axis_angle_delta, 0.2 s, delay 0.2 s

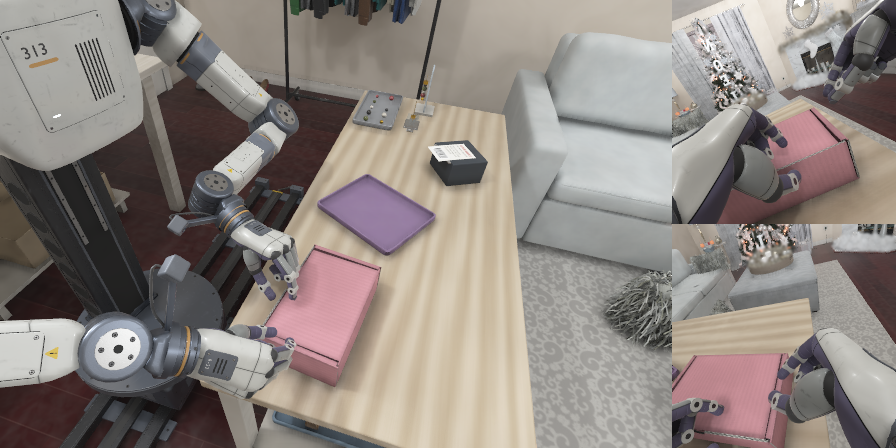R 603 -136 120, 6 76 -65, 100 -8 0, 7, tips 15 31 124, 15 62 126, 7 43 75, -10 41 66, -22 39 59. L 542 -40 80, 49 -29 -82, -87 -6 -50, 18, tips 16 -26 124, 15 -74 125, 6 -43 74, -10 -40 66, -21 -39 59. Base. Camera 786 -385 638, -29 68 -68, 90 44 6

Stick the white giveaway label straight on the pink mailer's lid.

right position: 4.5 3.8 1.2; rotation: -0.99 -0.12 -0.12 6.5; gripper: 0.0; thumb: 0.1 0.7 -0.1; index: 0.1 -0.9 -0.2; middle: 0.0 0.0 -0.1; ring: 0.0 0.0 -0.1; little: 0.0 0.0 -0.1
left position: 0.4 10.0 1.9; rotation: 0.42 -0.33 0.84 8.8; gripper: 1.3; thumb: 0.0 -0.2 0.1; index: 0.0 0.7 0.0; middle: 0.0 0.0 0.1; ring: 0.0 0.0 0.0; little: 0.0 0.0 0.1
base: 0.0 0.0 0.0
